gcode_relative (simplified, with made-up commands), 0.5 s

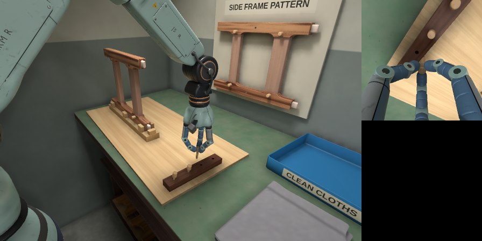R 457 -121 98, 0 -2 -100, 5 100 -2, 9, tips 0 -12 146, 11 6 146, -11 6 146. Base. Camera 24 -461 467, 64 62 -45, 69 -72 -1

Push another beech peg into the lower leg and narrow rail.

G91 G1 X-25.3 Y120.4 Z29.5 A-9.4 B-1.3 C3.2 S0.0
